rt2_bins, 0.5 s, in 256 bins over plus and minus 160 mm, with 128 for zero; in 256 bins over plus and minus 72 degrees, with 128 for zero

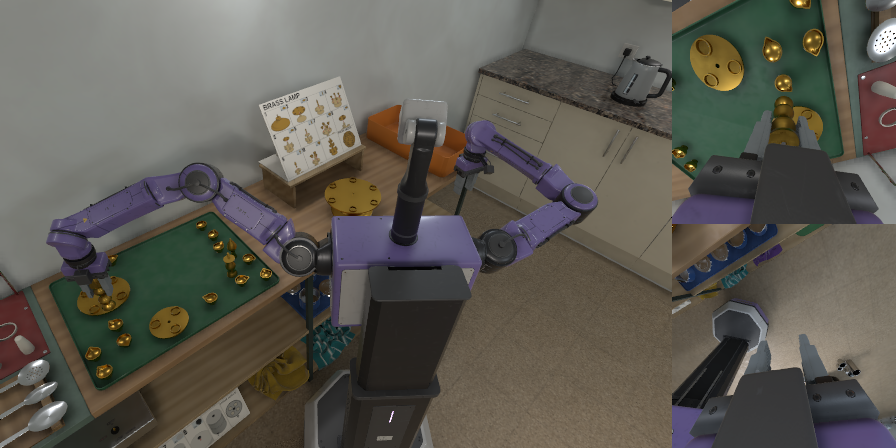R 457 -307 1030, 0 0 -100, 42 -91 0, 42. L 91 792 954, 0 1 -100, -15 99 1, 36. Base. Camera -620 221 1832, 74 -6 -67, -5 -100 4

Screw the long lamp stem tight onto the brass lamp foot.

0 128 128 128 128 128 128 141 208 59 148 127 128 76 180 128 128 128
